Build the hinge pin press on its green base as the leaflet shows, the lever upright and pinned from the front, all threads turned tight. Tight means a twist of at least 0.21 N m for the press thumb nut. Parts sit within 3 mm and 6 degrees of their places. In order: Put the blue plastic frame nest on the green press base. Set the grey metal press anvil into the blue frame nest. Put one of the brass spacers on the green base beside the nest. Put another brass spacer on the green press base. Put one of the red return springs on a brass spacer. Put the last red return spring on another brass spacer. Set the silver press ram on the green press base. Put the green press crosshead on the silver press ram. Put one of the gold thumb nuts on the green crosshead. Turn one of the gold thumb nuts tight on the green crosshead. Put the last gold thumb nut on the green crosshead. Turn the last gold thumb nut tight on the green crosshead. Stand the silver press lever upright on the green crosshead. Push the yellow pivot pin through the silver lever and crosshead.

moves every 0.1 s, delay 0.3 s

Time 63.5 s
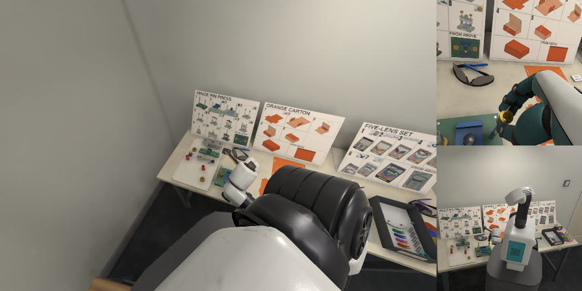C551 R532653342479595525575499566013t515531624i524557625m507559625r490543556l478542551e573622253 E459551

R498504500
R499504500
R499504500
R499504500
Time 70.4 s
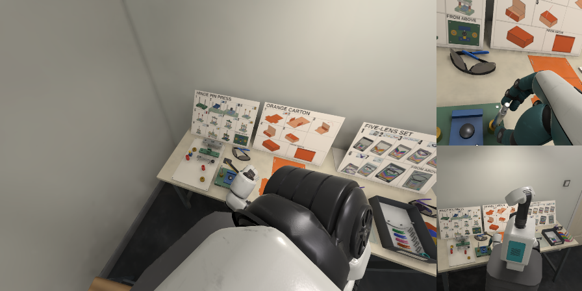C551 R533663340478594525574500567030t515524624i524569625m507570625r490541565l478540558e573621248 E459551

R478487511500481500500
R478493511500480500500t500499500l500500501
R479496511500481501500
R479497512500481501500
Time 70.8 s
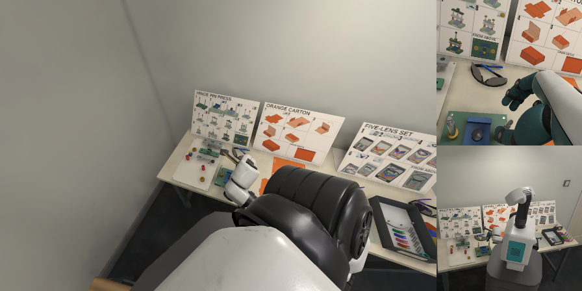C551 R527650343475595519560500580031t515524624i523570625m507570625r490540566l479539559e576621255 E459551

R478498512500481500500
R477499511500481500500m500501500
R478499511500481501500
R478499511500481501500
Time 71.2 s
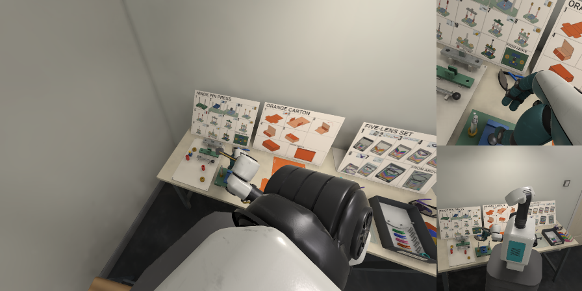C551 R518649348470595511535500594032t515523624i523570625m507570625r490540566l478539560e581619264 E459551

R479499511500481500500
R478500511500481500500i500501500
R479501511500481500500
R479503510500481501500
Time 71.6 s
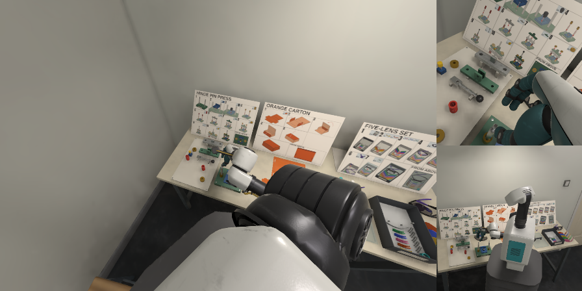C551 R509649352467595502508500600032t515523624i523570625m507571625r490540566l478539560e584617274 E459551

R480504510500481501500
R481506509500481500500t500499500
R483508509500481500500
R484509508500482500500
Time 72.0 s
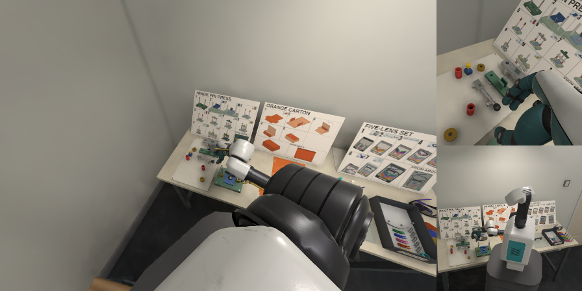C551 R501650356468594493480500598033t515523624i523571625m507571625r490540566l478539560e583616283 E459551

R485511508500482500500
R485513507500481501500
R486515507500481501500
R488516506500481500500
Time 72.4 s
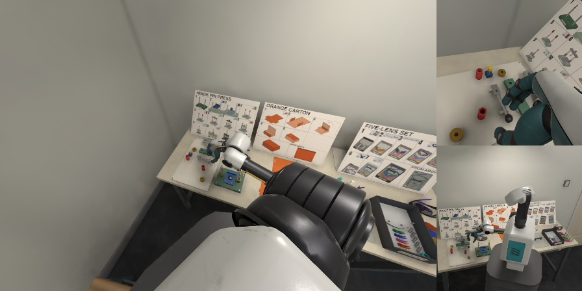C551 R495654359471594485455501589033t515523624i523571625m507571625r490540566l478539560e580617290 E459551

R489518505500481500500
R489518505500481500500
R489519505500481500500
R489519505500481500500
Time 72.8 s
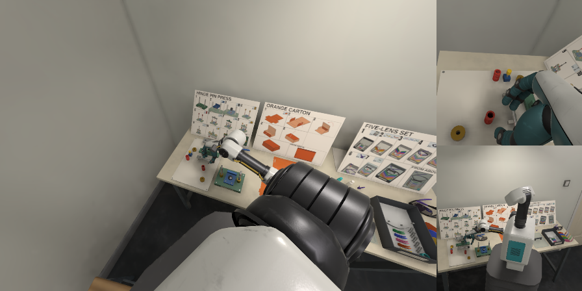C551 R490661362476594477432501573033t515523624i523571625m507571625r490540566l478539560e573619295 E459551

R489519505500481500500
R490516505500483500500
R491513503500486501500
R493510502500489501500
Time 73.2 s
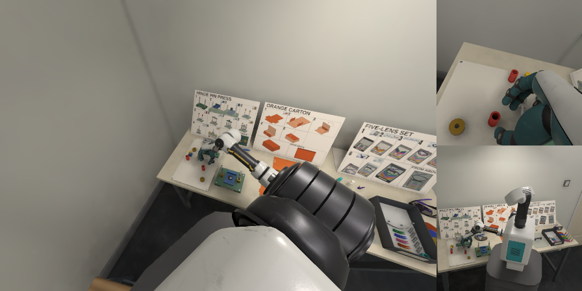C551 R486670364483594470414501551033t515523624i523571625m507571625r490540566l478539560e562622301 E459551

R496506500501492500500
R498502500501496500500
hold
hold
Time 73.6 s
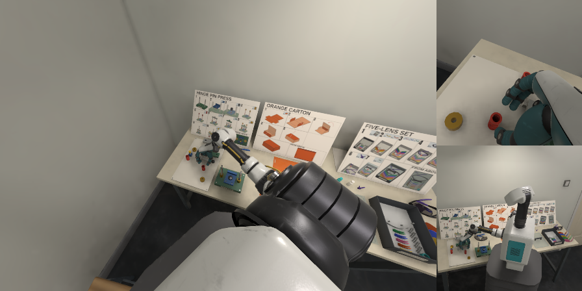C551 R483676365488594467406500534033t515523624i523571625m507571625r490540566l478539560e552622306 E459551

hold
hold
hold
R501499499
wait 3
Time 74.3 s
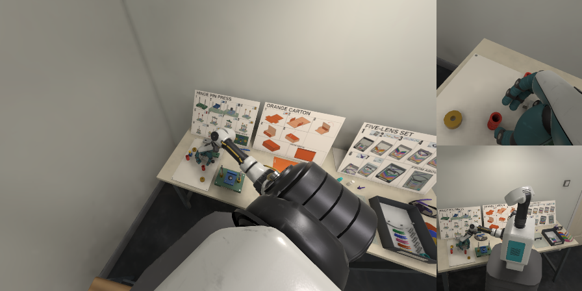C551 R482677365489594467405500532033t515523624i523571625m507571625r490540566l478539560e550622306 E459551

R499504496
R498510493500499499500
R498513492
R497512494
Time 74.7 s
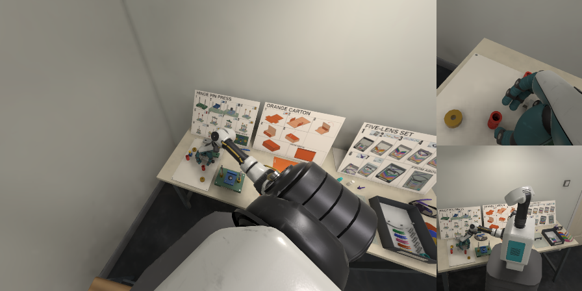C551 R483677365489594468405500532033t515523624i523571625m507571625r490540566l478539560e551622306 E459551

R498510495
R499506496
R500502498
R500500499
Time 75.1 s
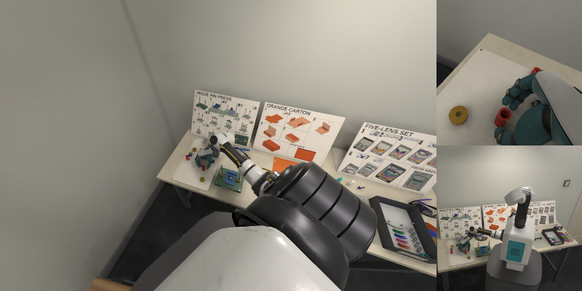C551 R482683363490594467405501531033t515523624i523571625m507571625r490540566l478539560e549624304 E459551

hold
Rt500505500i500496500m500495500
hold
Rt500505500i500496500m500495500
Rt500504500i500495500m500494500
